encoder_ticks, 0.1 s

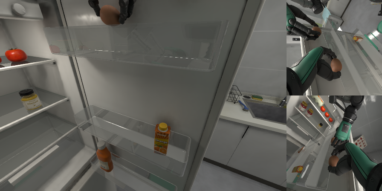R joints 129 32 -58 88 104 -97 7, 343 -53 1620, 32 -4 -95, 51 85 14, 39, tips 15 18 124, 24 70 125, 7 73 125, -10 43 56, -22 42 51. L joints 142 33 -95 73 135 -86 -65, 434 79 1579, 55 4 -83, 23 95 21, 49, tips 15 -14 124, 24 -79 125, 6 -77 125, -10 -41 57, -22 -41 52. Torso joints 446. Base. Head 0 28. Camera 92 0 1534, 88 0 -47, 0 -100 0
3512,2416,1385,3051,3230,950,2128,39,15,18,124,24,70,125,7,73,125,-10,43,56,-22,42,51,3660,2418,971,2876,3583,1073,1303,49,15,-14,124,24,-79,125,6,-77,125,-10,-41,57,-22,-41,52,446,0,0,2048,2047,2366

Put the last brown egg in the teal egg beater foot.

3513,2415,1385,3049,3230,949,2128,24,15,26,123,23,69,125,7,67,124,-10,43,56,-22,42,51,3702,2391,959,2832,3574,1047,1361,35,16,-26,123,23,-73,125,6,-71,124,-10,-41,57,-21,-40,52,446,0,0,2048,2047,2366
